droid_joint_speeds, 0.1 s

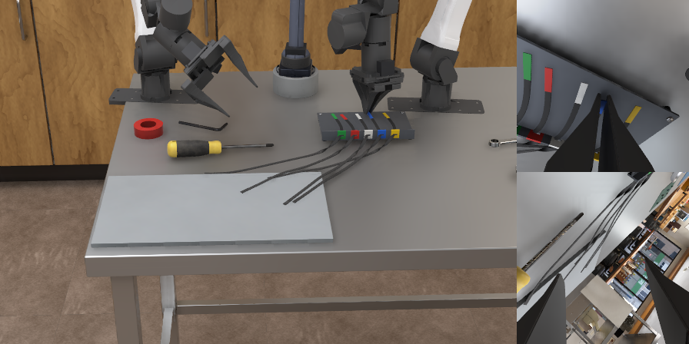R joints 27 -36 159 -1 62 29, 253 -93 81, 46 75 -47, -42 65 63, 75. L joints 54 -21 141 57 100 80, 149 155 21, 16 7 -98, -44 90 -1, 6. Camera 1754 105 754, -87 -9 -48, -10 99 -1

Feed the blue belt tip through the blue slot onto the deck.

[0.00, 0.00, 0.00, 0.00, 0.00, 0.00, 0.00, 0.09, 0.00, 0.00, 0.02, 0.04, 0.14, 0.94]
